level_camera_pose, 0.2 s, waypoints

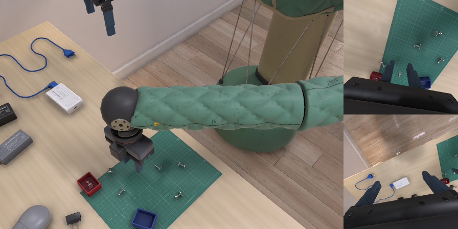R -189 486 714, 0 100 0, 57 0 -82, 110. L -98 684 396, -1 100 -1, 78 0 -63, 33. Camera 744, 0 78 63, 100 0 0
R453621429500600500557500418110 L476671349499600499578500437033

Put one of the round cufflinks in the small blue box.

R453622429 L486672352500600500580500441033
